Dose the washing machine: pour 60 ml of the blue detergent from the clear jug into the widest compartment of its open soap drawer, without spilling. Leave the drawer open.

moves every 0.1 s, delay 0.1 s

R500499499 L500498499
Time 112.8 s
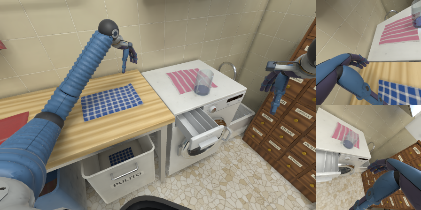C542 R599578352500600500534500594116t515473639i523611642m506611642r489611637e682565255 L459591446500600500466500406116t515527639i523389642m506389642r489389637e383611352

R501500507501500502500
R503502520502500505500
R505504532503500508500
R505505541504500510500
R505506546504500511500
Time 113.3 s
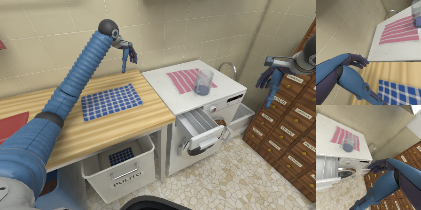C541 R600580360493600502534500594116t515473639i523611642m506611642r489611637e681567257 L459591446500600500466500406116t515527639i523389642m506389642r489389637e383611352

R506508548505500512500
R506509548505500512500 L500498498
R505510547505500513500
R505510548506500513500
R505512548506500513500
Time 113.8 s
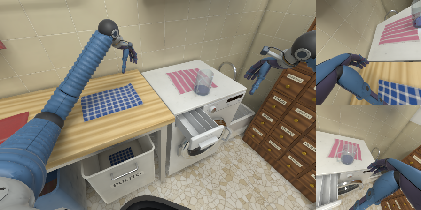C542 R601585389470595509533501594116t515473639i523611642m506611642r489612637e677576264 L459591446500600500466500406116t515527639i523389642m506389642r489389637e383611352

R505513548506500514500
R505514547506500514500
R504515546506501514500
R503518546506501514500
R503521545506500515500
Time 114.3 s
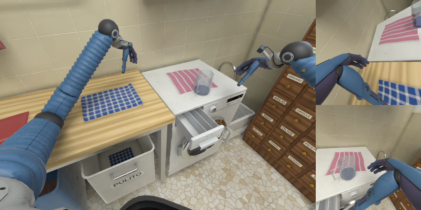C541 R604591410447583518533501594116t515473639i523611642m506611642r489612637e671585269 L461590442500600500466500406116t515527639i523389642m506389642r489389637e385609348

R502523544507500516500
R501526540507501516500
R499527535506501515500
R498528527505500514500
R498526520505500512500
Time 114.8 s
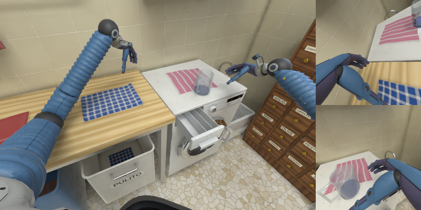C541 R603604433427563524532500595116t515473639i523611642m506611642r489612637e659598278 L461590441500600500466500406116t515527639i523389642m506389642r489389637e385609347

R497525512504501510500
R496522506504501508500
R498514502503501506500
R499505500501500503500
hold
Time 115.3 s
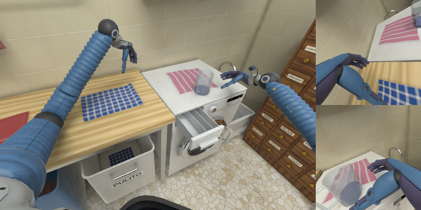C541 R601615438418550528532500595116t515473639i523611642m506611642r489612637e651610280 L461590441500600500466500406116t515527639i523389642m506389642r489389637e385609347

hold
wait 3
R501496498
R501496497
hold
hold
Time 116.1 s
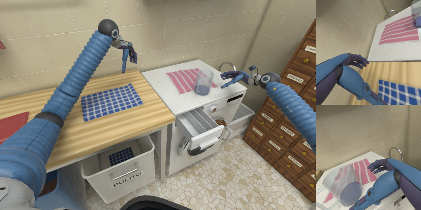C541 R602614438418550528532500595116t515473639i523611642m506611642r489612637e651610280 L461590441500600500466500406116t515527639i523389642m506389642r489389637e385609347

hold
R492503502
R483508505
R475511508
R471512509
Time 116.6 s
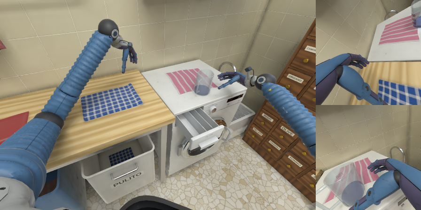C541 R598616439418550528532500595116t515473639i523611642m506611642r489612637e649611281 L461590441500600500466500406116t515527639i523389642m506389642r489389637e385609347

R468511509
R471508509500501500500e481508514
R475504507e482506513
R479504506
R484500505
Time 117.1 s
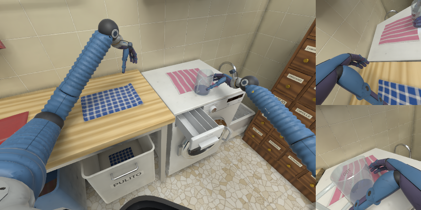C541 R582622445418550528533500595116t515473639i523611642m506611642r489612637e642614287 L461590441500600500466500406116t515527639i523389642m506389642r489389637e385609347

R488500503
R493499501
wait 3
Rt500503501i500497500m500497500r500497500
Rt500504502i500495500m500495500r500495500
Ri500495500m500495500r500495500
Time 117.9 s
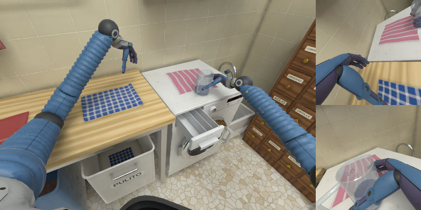C541 R577623446418550528533500594116t515475639i523609642m506609642r489610637e639614289 L461590441500600500466500406116t515527639i523389642m506389642r489389637e385609347

Rt500505502i500495500m500495500r500495500
Rt500505501i500495500m500495500r500495500
Rt500506501i500495500m500495500r500495500
Ri500495500m500495500r500495500
Rt500504500i500495500m500495500r500495500
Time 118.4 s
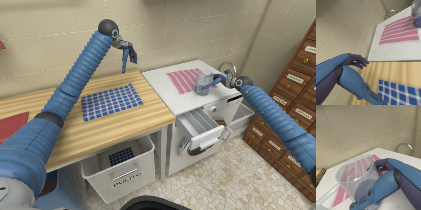C541 R577623446418550528533500594104t515483642i523601642m506601642r490602637e639614289 L461590441500600500466500406116t515527639i523389642m506389642r489389637e385609347

R500498498t500504500i500500501m500499500r500495500
Rt500506501i500497500m500499500r500496500
Rt500518504i499488501m500495500
Rt500530504i499480500m500490500r500495500
Rt501534503i499480500m500489500r500494500
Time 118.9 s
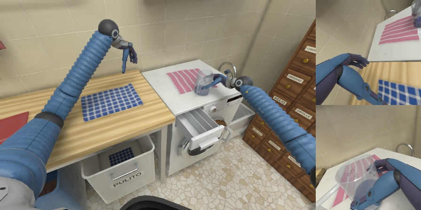C541 R577623446418550528533500594098t515486642i523598642m506599642r490599637e639614289 L461590441500600500466500406116t515527639i523389642m506389642r489389637e385609347

Rt501534502i499479499m500488499
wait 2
R500491496500499498500
R500485492499498496500
R500482488498496493500
R499483484497494490500
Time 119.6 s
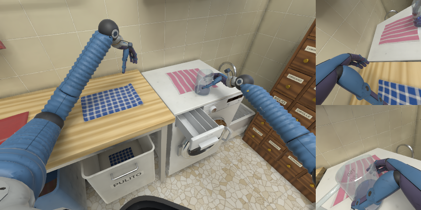C541 R577621445419553527532500595096t514487642i523598642m506599642r489599637e640613289 L461590441500600500466500406116t515527639i523389642m506389642r489389637e385609347

R499484481497493488500
R498486477496493486500
R498488474496493485500
R498490471497492484500
R497492469498492484500t503533502
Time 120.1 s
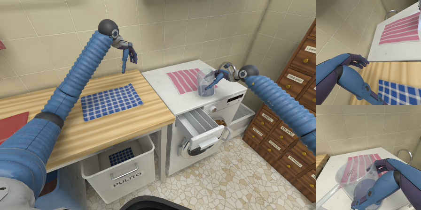C541 R576616436429569516522500598096t514487642i523598642m506599642r489599637e648603288 L461590441500600500466500406116t515527639i523389642m506389642r489389637e385609347

R497492468498492484500
R496493467498492485500
R496495467498492485500
R496497466499492484500
R496499466499493484500
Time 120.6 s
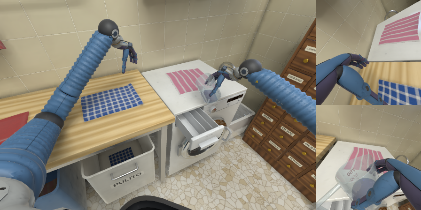C541 R575615419451587504508499600096t515487642i523598642m506599642r489599637e656594284 L461590441500600500466500406116t515527639i523389642m506389642r489389637e385609347

R496500467499493484500e507492496
R496501467500492484500
R495503468501492485500
R496503470501492485500
R496505473501493485500
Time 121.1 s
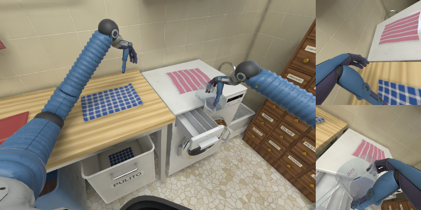C541 R574617400481598500492499600096t515487642i523598642m506599642r489599637e662588280 L461590441500600500466500406116t515527639i523389642m506389642r489389637e385609347

R496506476501493486500
R497507480501494487500
R498507483502496488500
R498506486502498490500
R498505489501499492500
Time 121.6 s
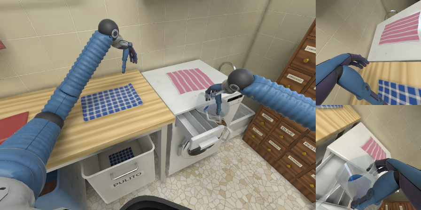C541 R574621389505600501482500598096t516487642i523598642m506599642r489599637e664585279 L461590441500600500466500406116t515527639i523389642m506389642r489389637e385609347

R498504492501500493500
R498503494501500494500
hold
hold
hold
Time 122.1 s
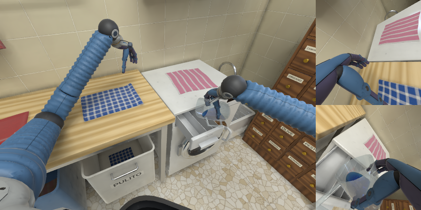C541 R573625385518598504481500598096t516487642i523598642m506599642r489599637e663584280 L461590441500600500466500406116t515527639i523389642m506389642r489389637e385609347

R499495499501500497500
R497493499502500493500
R496492499502500492500
R496492499502500492500
R497492498502500492500
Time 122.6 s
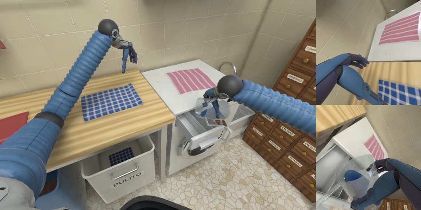C541 R573623385526597506481500598096t516487642i523598642m506599642r489599637e661583283 L461590441500600500466500406116t515527639i523389642m506389642r489389637e385609347

R497492498502500493500t500532502r501493501
R496493499502500493500
R496493498502500492500
R497493498501500493500
R498494498501500495500r500495500
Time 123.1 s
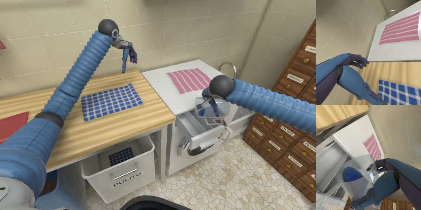C541 R571620385539592509481499598096t516487642i523598642m506599642r490598638e658579288 L461590441500600500466500406116t515527639i523389642m506389642r489389637e385609347

R498496498501500496500
R498496498501500497500
hold
R500497499500500499500
hold
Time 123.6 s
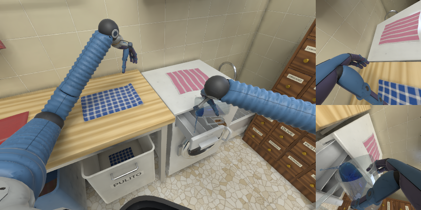C541 R571619385545589510481499598096t516487642i523598642m506599642r490599638e657578291 L461590441500600500466500406116t515527639i523389642m506389642r489389637e385609347

hold
hold
hold
hold
hold
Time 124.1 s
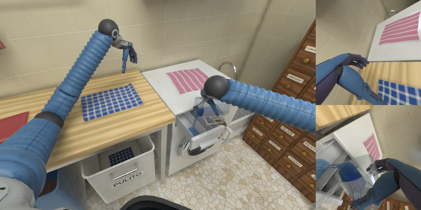C541 R571619385545589510481499598096t516487642i523598642m506599642r490599638e657578291 L461590441500600500466500406116t515527639i523389642m506389642r489389637e385609347

hold
hold
hold
hold
hold
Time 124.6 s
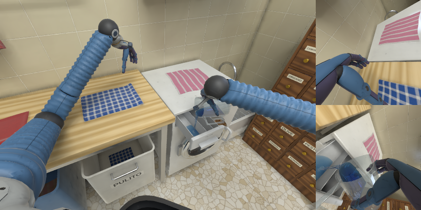C541 R571619385545589510481499598096t516487642i523598642m506599642r490599638e657578291 L461590441500600500466500406116t515527639i523389642m506389642r489389637e385609347

hold
hold
hold
hold
hold
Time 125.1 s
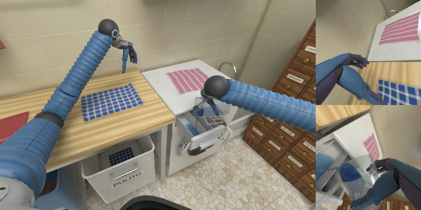C541 R571619385545589510481499598096t516487642i523598642m506599642r490599638e657578291 L461590441500600500466500406116t515527639i523389642m506389642r489389637e385609347

hold
hold
hold
R501498498500500501500
R504501499499500506500
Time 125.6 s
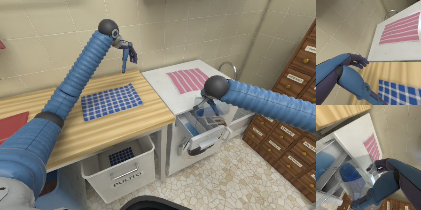C541 R571619385545589510481499598096t516487642i523598642m506599642r490599638e657578291 L461590441500600500466500406116t515527639i523389642m506389642r489389637e385609347

R508505500498500512500
R509506501497500514500
R508506500497500514500
R506505500497500512500
R504504500498500510500
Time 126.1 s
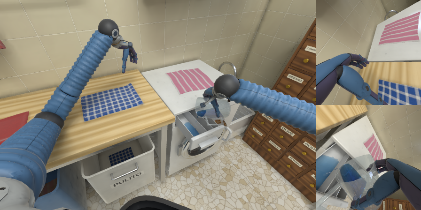C541 R573622386530595506481500598096t515487642i523598642m506599642r490599638e661582284 L461590441500600500466500406116t515527639i523389642m506389642r489389637e385609347

R502502500499500506500
R501500499
hold
hold
hold
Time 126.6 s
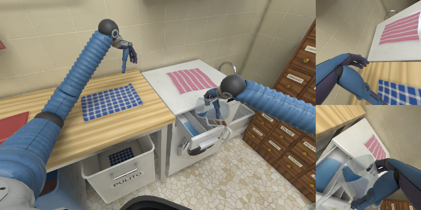C541 R573625386518598504481500598096t515487642i523598642m506599642r490599638e663584281 L461590441500600500466500406116t515527639i523389642m506389642r489389637e385609347

hold
hold
hold
hold
hold
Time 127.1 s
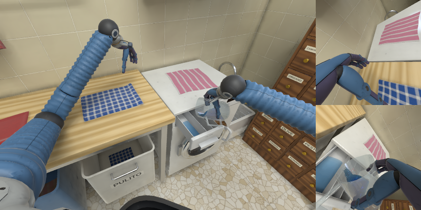C541 R573625386518598504481500598096t515487642i523598642m506599642r490599638e663584281 L461590441500600500466500406116t515527639i523389642m506389642r489389637e385609347

hold
hold
hold
hold
hold
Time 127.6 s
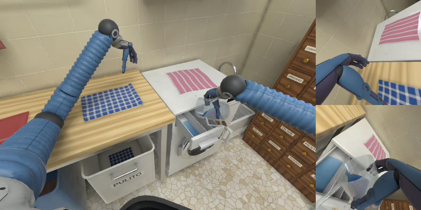C541 R573625386518598504481500598096t515487642i523598642m506599642r490599638e663584281 L461590441500600500466500406116t515527639i523389642m506389642r489389637e385609347

hold
hold
hold
hold
hold
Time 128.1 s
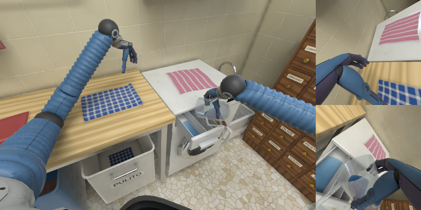C541 R573625386518598504481500598096t515487642i523598642m506599642r490599638e663584281 L461590441500600500466500406116t515527639i523389642m506389642r489389637e385609347

R502492503499500505500
R503488508498500510500
R505486513498502513500e499506498
R506486517498504515500
R505487521498506516500
